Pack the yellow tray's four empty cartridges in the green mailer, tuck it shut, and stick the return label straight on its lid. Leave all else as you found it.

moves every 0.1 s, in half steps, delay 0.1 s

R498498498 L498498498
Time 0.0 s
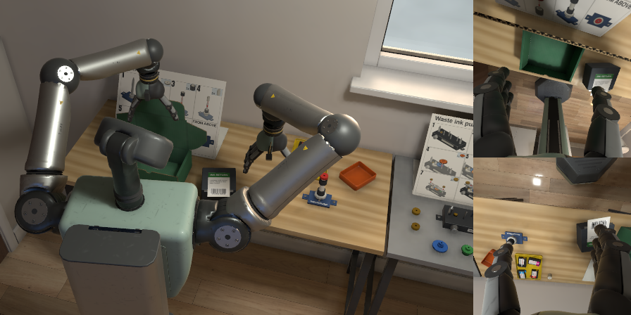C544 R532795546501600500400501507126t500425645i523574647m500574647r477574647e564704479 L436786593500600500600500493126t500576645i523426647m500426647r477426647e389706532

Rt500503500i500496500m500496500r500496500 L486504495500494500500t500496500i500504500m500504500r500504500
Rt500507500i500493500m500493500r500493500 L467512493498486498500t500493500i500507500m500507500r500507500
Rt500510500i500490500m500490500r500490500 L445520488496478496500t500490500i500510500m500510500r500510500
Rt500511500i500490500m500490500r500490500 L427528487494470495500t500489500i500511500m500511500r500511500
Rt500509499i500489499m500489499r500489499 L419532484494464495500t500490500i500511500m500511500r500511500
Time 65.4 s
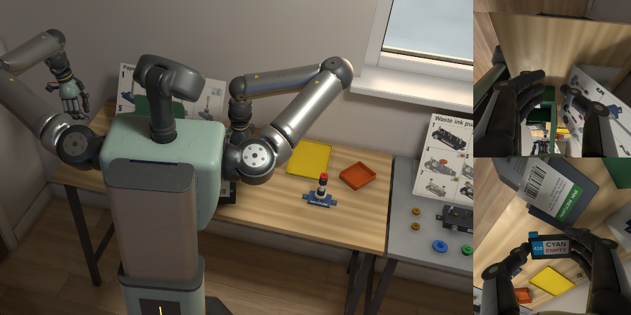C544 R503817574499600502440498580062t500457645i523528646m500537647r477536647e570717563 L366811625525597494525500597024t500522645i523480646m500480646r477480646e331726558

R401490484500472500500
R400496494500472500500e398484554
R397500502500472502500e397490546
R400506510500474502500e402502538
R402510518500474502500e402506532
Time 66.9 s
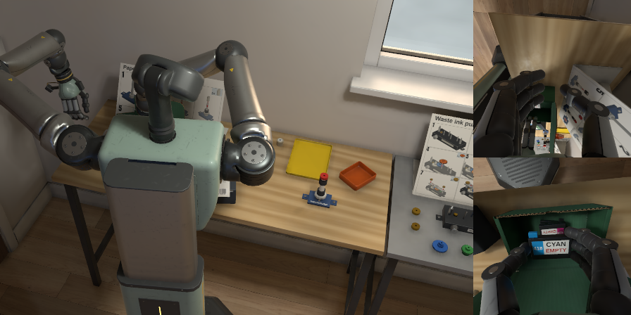C544 R432824589499600500404499526062t500457645i523528646m500537647r477536647e501721582 L366811625526596494525500597024t500522645i523480646m500480646r477480646e331726558

R502498498
hold
hold
hold
hold
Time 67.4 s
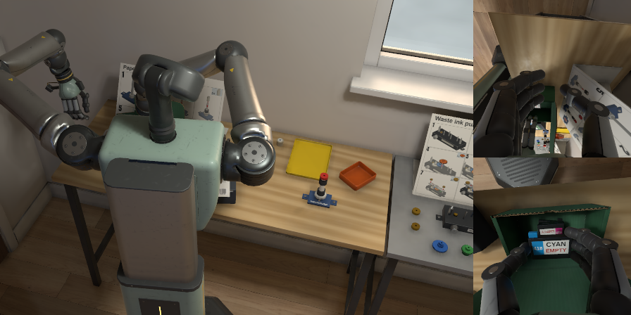C544 R432824589498600501404498526062t500457645i523528646m500537647r477536647e501721582 L366811625526596494525500597024t500522645i523480646m500480646r477480646e331726558

R504498498
hold
hold
hold
R504518502
R507540509
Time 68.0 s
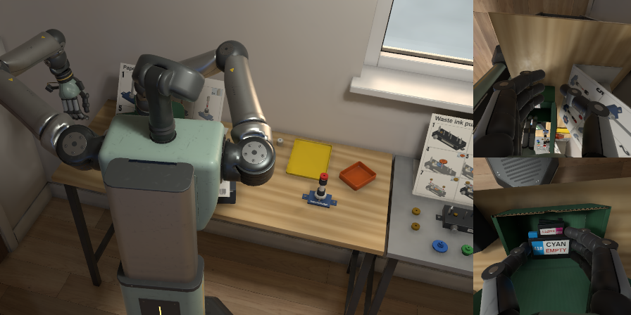C544 R433826589498600501404498526062t500457645i523528646m500537647r477536647e501722582 L366811625526596494525500597024t500522645i523480646m500480646r477480646e331726558

R505552507
R502556502
R500546498
R502532498
R502522496
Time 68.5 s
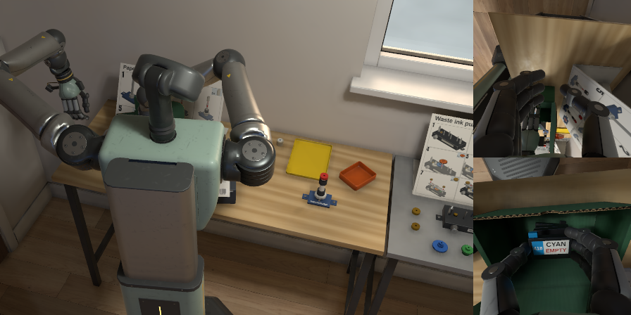C544 R433838591498600500404498526062t500457645i523528646m500537647r477536647e499730584 L366811625525596494525500597024t500522645i523480646m500480646r477480646e331726558

R502516496
R502508498
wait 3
Rt500508499m500493499r500493499
Rt500501500m500499500r500499500
Rt500499500m500501500r500501500
Ri500501500r500501500
